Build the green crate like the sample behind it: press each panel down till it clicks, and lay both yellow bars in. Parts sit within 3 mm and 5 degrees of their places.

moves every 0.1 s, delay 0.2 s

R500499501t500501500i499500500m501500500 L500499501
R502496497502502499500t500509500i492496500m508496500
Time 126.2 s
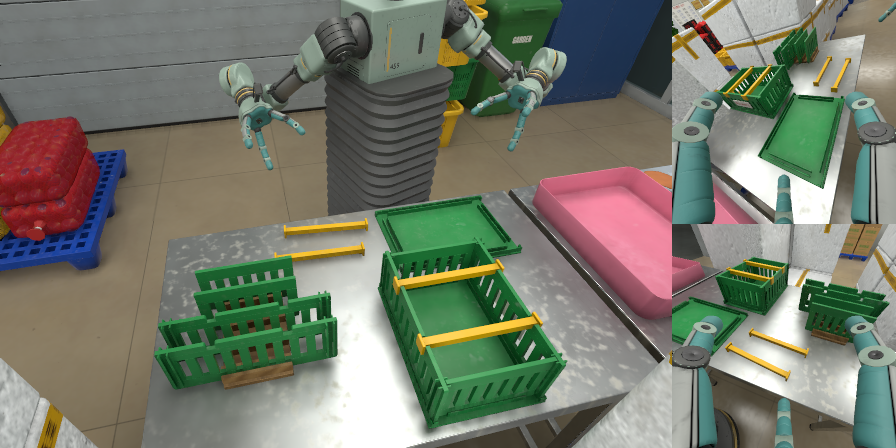C542 R458633474548543423414541469142t500418647i571541647m429541647e433653573 L608625491440539431422486560143t500582647i571459647m429459647e661644586

R506492491505505498500t500512500i490494500m510494500
R511488484509508497500t500511500i491494500m509494500
R515485478513511496500t500508499i491495499m509495499
R515484477514512496500t500506500i491495500m509495500
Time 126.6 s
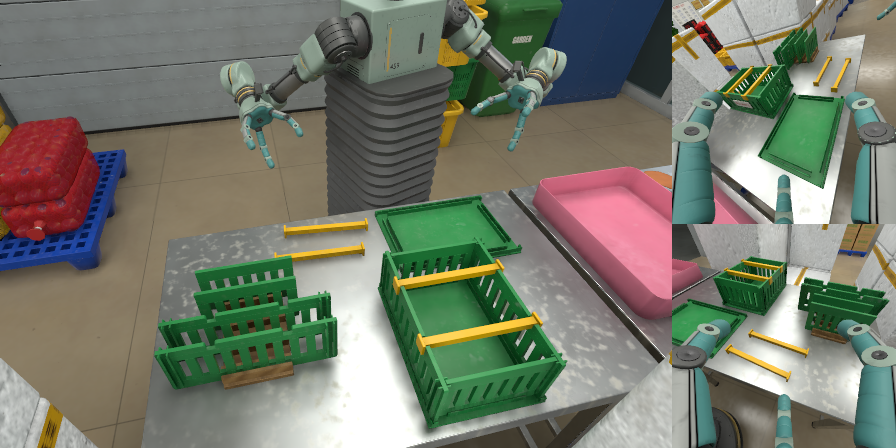C542 R459631472545546423413543475125t500430647i561535647m439535647e430651569 L608625491440539431422486560143t500582647i571459647m429459647e661644586

R513485479512511497500t500505500i491495500m509495500
R510488486508508498500t500506500i490494500m510494500
Rt500507500i490494500m510494500
R502496498502502499500t500508500i490494500m510494500
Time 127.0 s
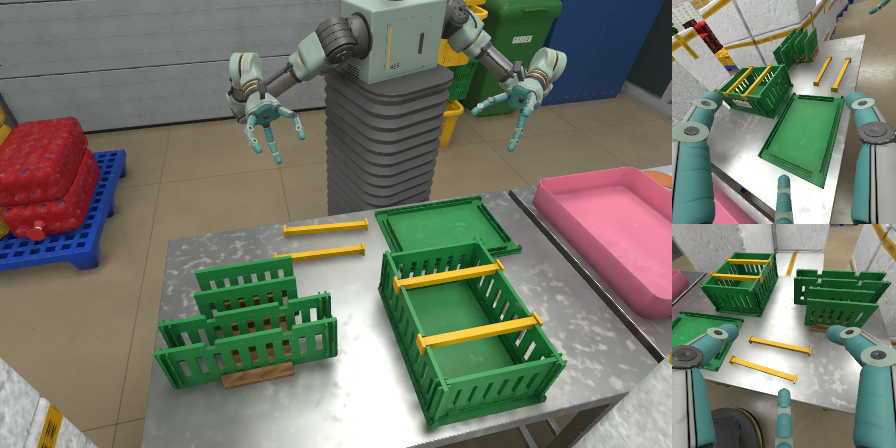C542 R463628464538555426413549491103t500437647i550529647m450529647e421643555 L608625491440539431422486560143t500582647i571459647m429459647e661644586

Rt500508500i490494500m510494500
Rt500508500i490494500m510494500
Rt500508500i490494500m510494500
Rt500508500i489494500m511494500
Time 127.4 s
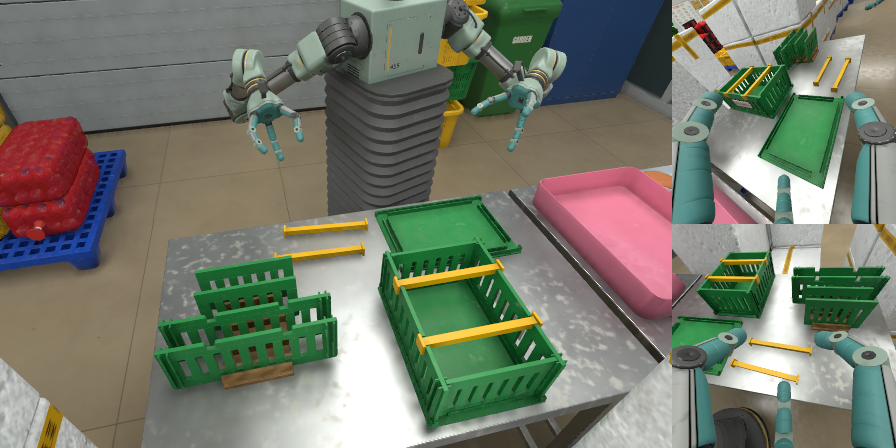C542 R464627464537556426413549494078t500447647i538522647m462522647e420642553 L608625491440539431422486560143t500582647i571459647m429459647e661644586

Rt500511500i489494500m511494500
R501497502t500512500i495497500m505497500
R501497503t500512500i496497500m504497500
Rt500512500
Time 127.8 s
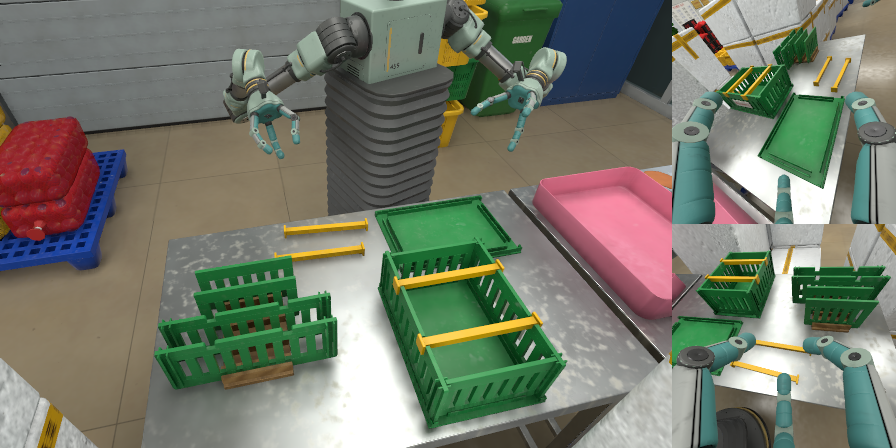C542 R464627464537556426413549494052t500460647i526515647m474515647e420642553 L608625491440539431422486560143t500582647i571459647m429459647e661644586

R500498502t500505498i491495497m509495497
Rt500515494i479488490m521488490
Rt500504499i495498498m505498498
Rt500511497i491495496m509495496
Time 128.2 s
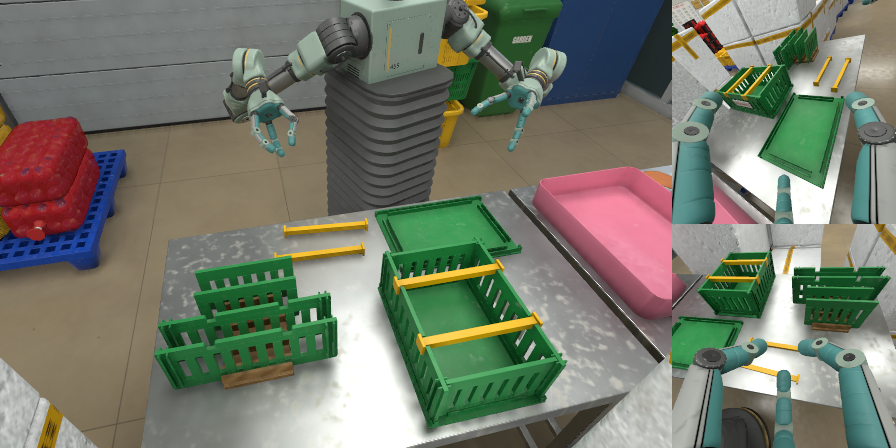C542 R464627464537556426413549494029t500472645i517510644m483510644e420642553 L608625491440539431422486560143t500582647i571459647m429459647e661644586

Rt500495503i512507505m488507505 B500499500
B500494501
B501485503
B502474505
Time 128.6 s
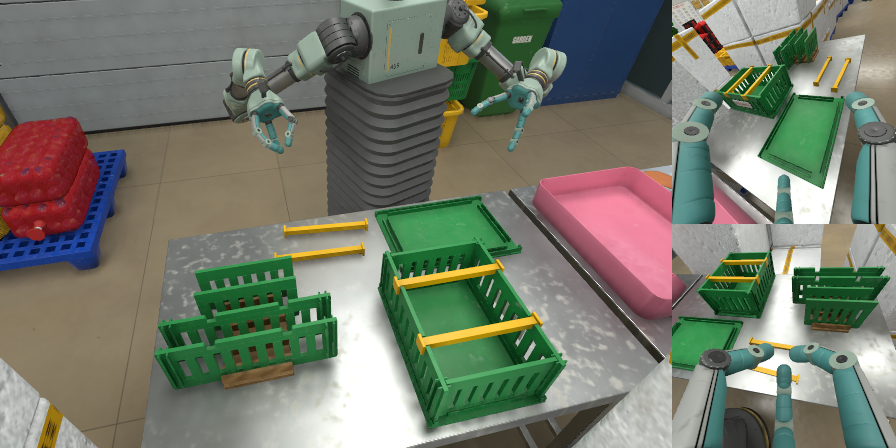C542 R464626464537556426413549494031t500474645i519511645m481511645e419642552 L608625491439539431422485560143t500582647i571459647m429459647e660644585

B502464506
B502455507
B503448509
B504443510
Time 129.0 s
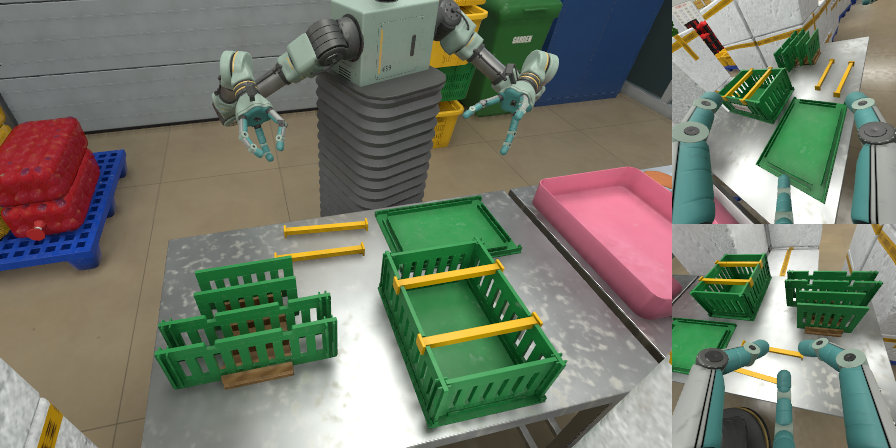C542 R454626454538556427413549492039t500472646i524514646m476514646e408642542 L597625484441539430421485559143t500582647i571459647m429459647e648644579

B504440511
B504438511
B503439511
B503441510
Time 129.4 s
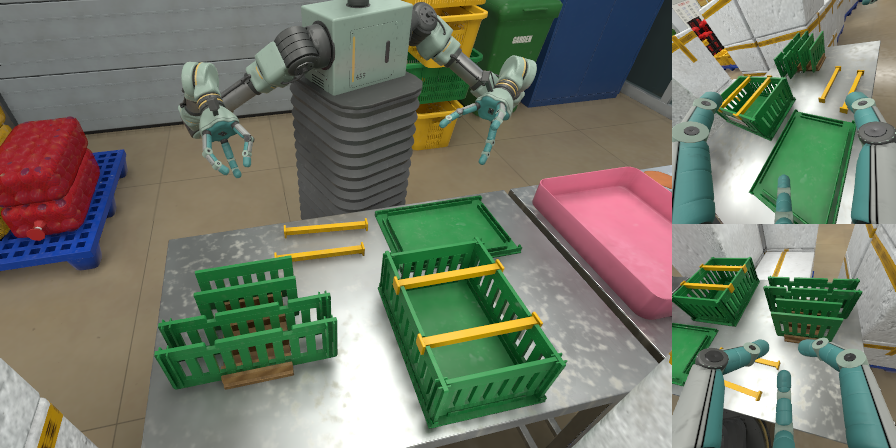C542 R437627436541556428414549490039t500472646i524514646m476514646e389642523 L579625471443539428419486556143t500582647i571459647m429459647e627644568

B503444509
B503449509
B503457508
B502465506
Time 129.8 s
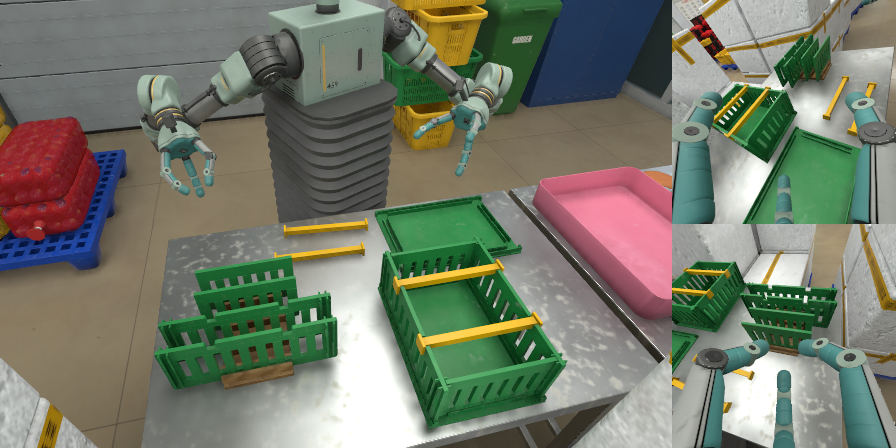C542 R421627419543556429414550487039t500472646i524514646m476514646e371642505 L562625458445539426417486554143t500582647i571459647m429459647e608644557

B501474504
B501485503
hold
hold
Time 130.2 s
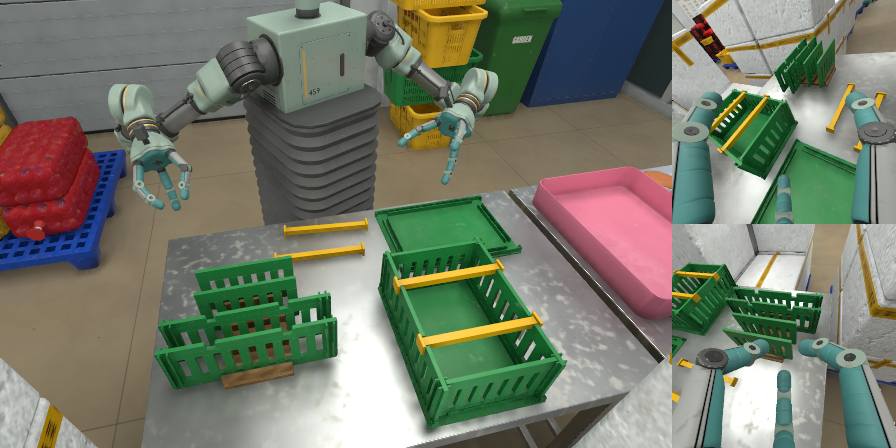C542 R414627410544556430414550486039t500472646i524514646m476514646e362642495 L554625451446539425416486553143t500582647i571459647m429459647e599644551

hold
hold
hold
hold
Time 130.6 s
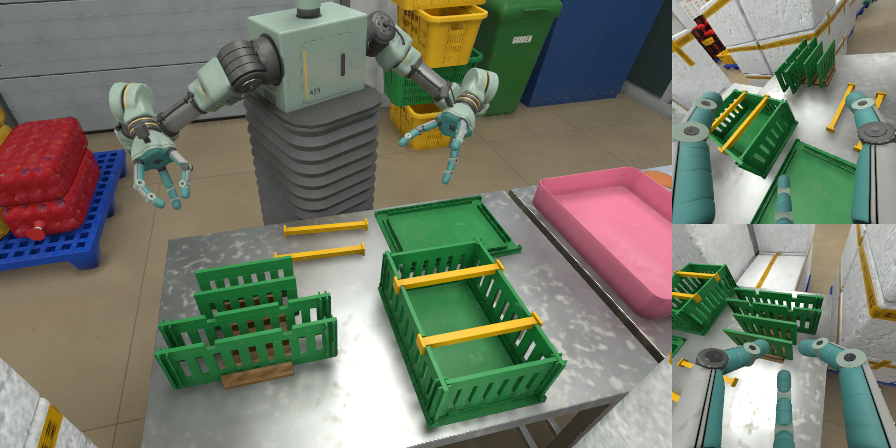C542 R415626411544556430414549486039t500472646i524514646m476514646e362642495 L556625452446539425416485553143t500582647i571459647m429459647e599644551

hold
hold
hold
hold
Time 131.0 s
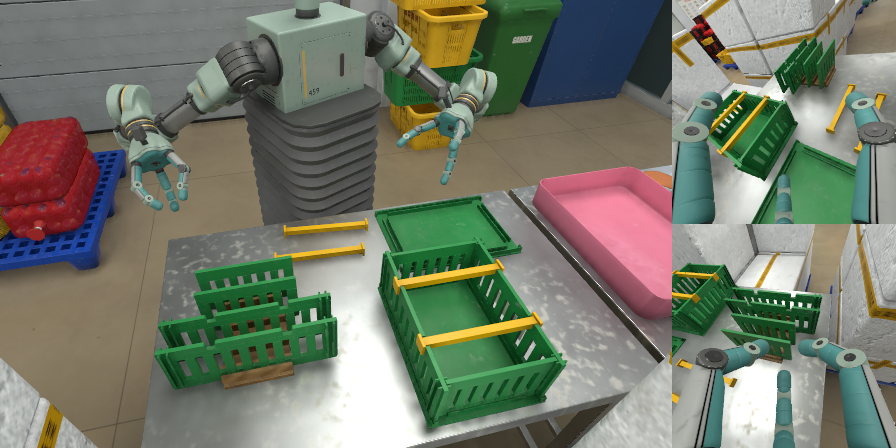C542 R414627410544556430414550486039t500472646i524514646m476514646e362642495 L555625451446539425416486553143t500582647i571459647m429459647e599644551

R500497500
R500495497498499499500
R501490493497498498500
R502485488495497496500
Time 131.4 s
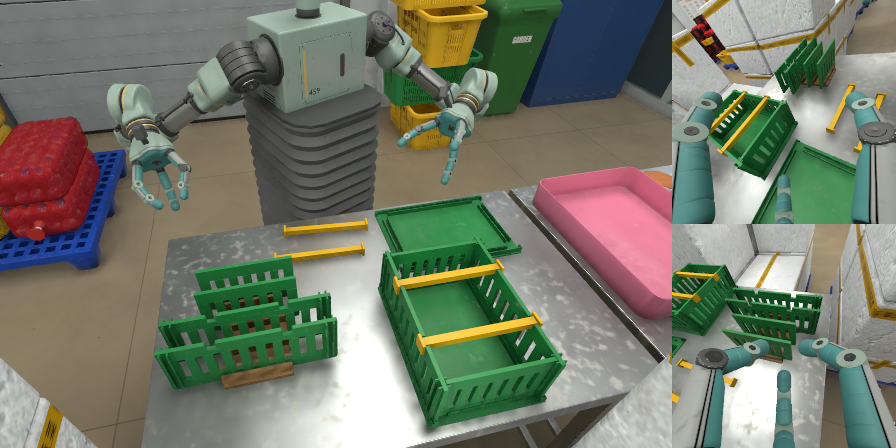C542 R414626410544556430414550485039t500472646i524514646m476514646e362642495 L555625452446539425416486553143t500582647i571459647m429459647e599644551

R503480483493497495500
R503474479492496494500e501499479
R504469475490495493500e501497475
R504466472490495491500
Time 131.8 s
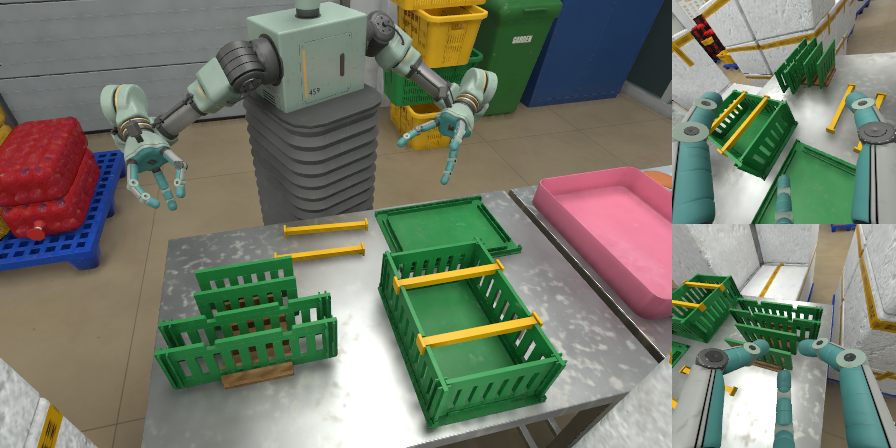C542 R415621405549549428418553479039t500472646i524514646m476514646e363642490 L555625451446539425416486553143t500582647i571459647m429459647e599644551

R504465469490495489500
R504468468493496487500
R505476468497497486500
R508488469502497485500e514504467
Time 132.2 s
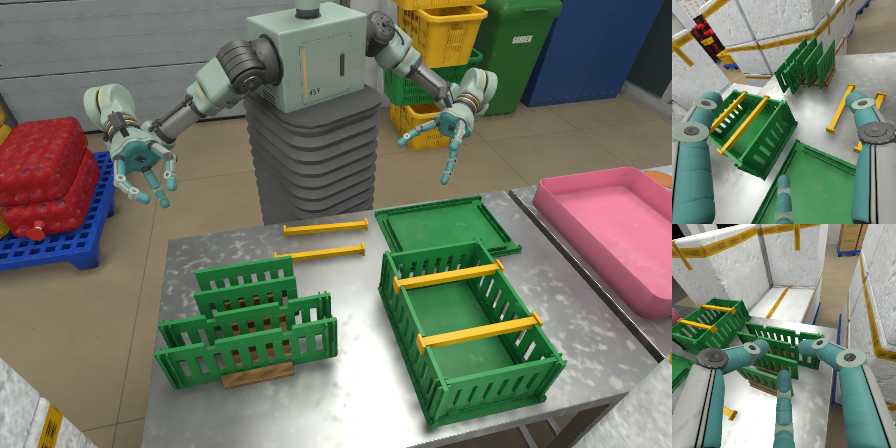C542 R417610395558536427425559469039t500472646i524514646m476514646e365642480 L555625451446539425416486553143t500582647i571459647m429459647e599644551

R512501470508497485500e517508467
R517512471514497485500e521510466
R522521472519497485500e523510466
R527526473522496485500e525510465
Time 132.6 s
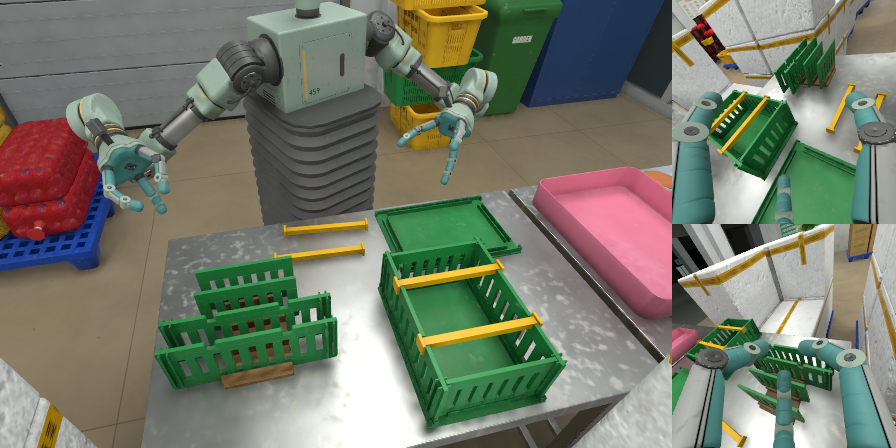C542 R421609385566530431437573471039t500472646i524514646m476514646e369643470 L555625451446539425416486553143t500582647i571459647m429459647e599644551

R532528473523495486500e526508464
R537528474524495487500e527506463
R541527475526494488500e529502461
R544525476527494489500e530499460
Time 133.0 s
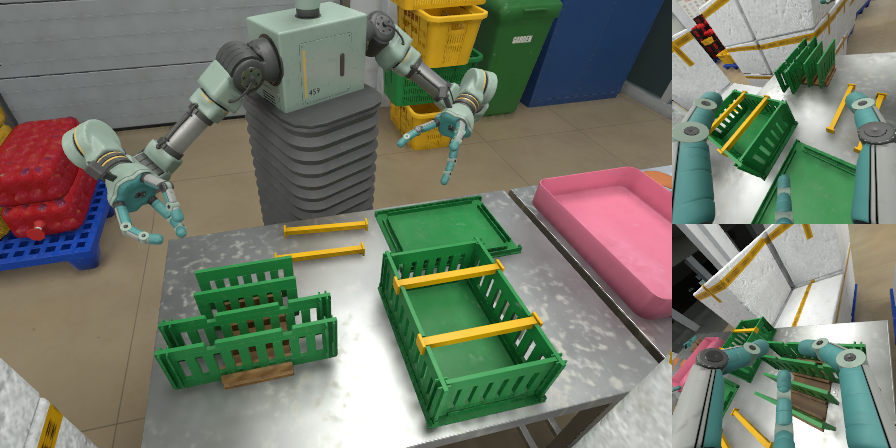C542 R431618376575535443451587489039t500472646i524514646m476514646e378646459 L555625451446539425416486553143t500582647i571459647m429459647e599644551

R547523478527494491500e531495459
R549521480528494493500e532492459
R551518483528494496500e533488459
R551516485527493498500e533484459
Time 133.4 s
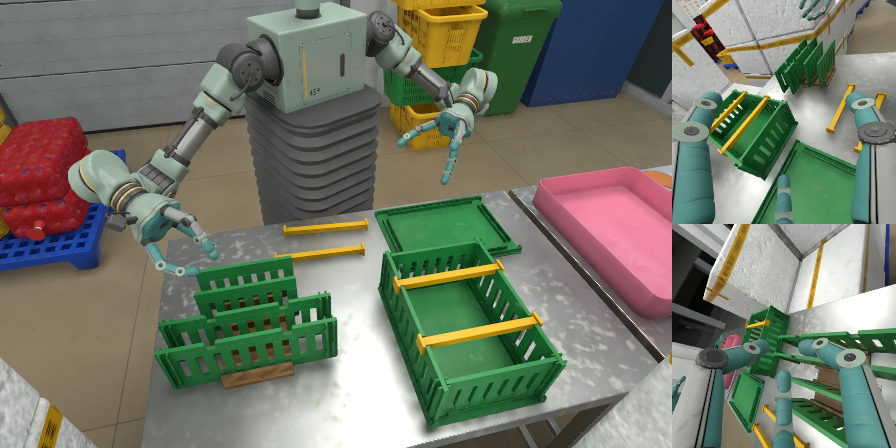C542 R446627368582541461461591514039t500472646i524514646m476514646e388646446 L555625451446539425416486553143t500582647i571459647m429459647e599644551

R551514487526493501500e533481460
R549513490524493503500e533478461
R547511492523494506500e533476463
R543509494521494509500
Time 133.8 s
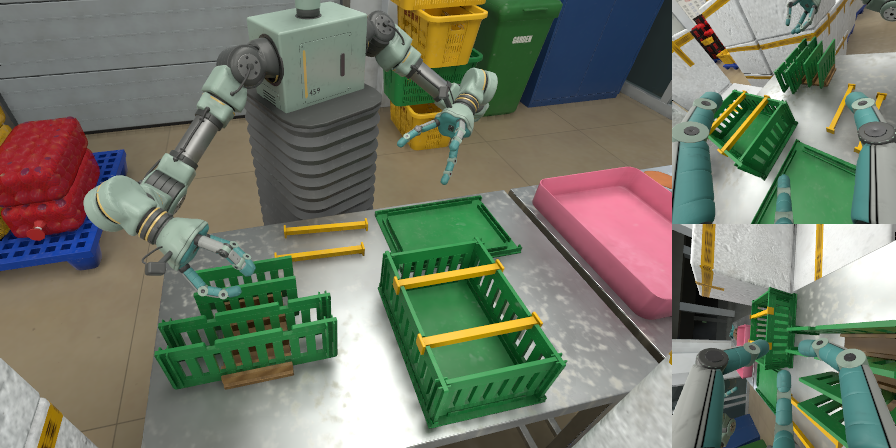C542 R463633364585550481459583537039t500472646i524514646m476514646e398640433 L555625451446539425416486553143t500582647i571459647m429459647e599644551

R539507495519495511500
R533504496518496512500
R527502496516498514500
R521499495515499515500
